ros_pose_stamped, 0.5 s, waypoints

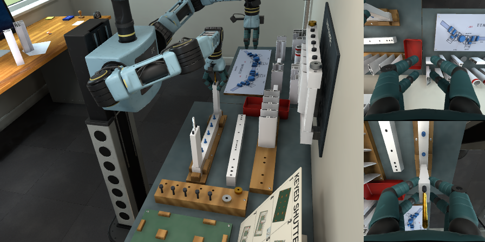R 322 179 177, -2 2 -100, -100 -2 2, 13, tips 19 -15 128, 19 14 129, -19 14 130, -19 -15 129. L 446 365 290, 0 0 -100, -1 100 0, 22, tips 19 19 131, 19 -19 131, -19 -19 131, -19 19 131. Base. Camera 616 -1013 834, -30 77 -56, 95 30 -10
right_pose: {position: {x: 0.3218, y: 0.1794, z: 0.1770}, orientation: {x: -0.713, y: 0.701, z: 0.013, w: 0.002}}
right_gripper: {position: 0.0130}
right_thumb: {thumb_x: 0.0186, thumb_y: -0.0149, thumb_z: 0.1283}
right_index: {index_x: 0.0186, index_y: 0.0144, index_z: 0.1292}
right_middle: {middle_x: -0.0186, middle_y: 0.0144, middle_z: 0.1297}
right_ring: {ring_x: -0.0186, ring_y: -0.0148, ring_z: 0.1292}
left_pose: {position: {x: 0.4464, y: 0.3654, z: 0.2896}, orientation: {x: -0.004, y: 1.000, z: 0.000, w: 0.001}}
left_gripper: {position: 0.0216}
left_thumb: {thumb_x: 0.0186, thumb_y: 0.0190, thumb_z: 0.1309}
left_index: {index_x: 0.0186, index_y: -0.0188, index_z: 0.1311}
left_middle: {middle_x: -0.0186, middle_y: -0.0191, middle_z: 0.1311}
left_ring: {ring_x: -0.0186, ring_y: 0.0189, ring_z: 0.1311}
base: {forward: 0.0000, left: 0.0000, turn_left: 0.000}

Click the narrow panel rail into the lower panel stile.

right_pose: {position: {x: 0.3223, y: 0.1789, z: 0.1795}, orientation: {x: -0.710, y: 0.704, z: 0.013, w: 0.001}}
right_gripper: {position: 0.0688}
right_thumb: {thumb_x: 0.0186, thumb_y: -0.0436, thumb_z: 0.1303}
right_index: {index_x: 0.0186, index_y: 0.0444, index_z: 0.1303}
right_middle: {middle_x: -0.0186, middle_y: 0.0450, middle_z: 0.1305}
right_ring: {ring_x: -0.0186, ring_y: -0.0433, ring_z: 0.1303}
left_pose: {position: {x: 0.4479, y: 0.3661, z: 0.2893}, orientation: {x: -0.004, y: 1.000, z: 0.000, w: 0.000}}
left_gripper: {position: 0.0223}
left_thumb: {thumb_x: 0.0186, thumb_y: 0.0192, thumb_z: 0.1310}
left_index: {index_x: 0.0186, index_y: -0.0195, index_z: 0.1312}
left_middle: {middle_x: -0.0186, middle_y: -0.0194, middle_z: 0.1312}
left_ring: {ring_x: -0.0186, ring_y: 0.0194, ring_z: 0.1311}
base: {forward: -0.0001, left: 0.0000, turn_left: 0.000}
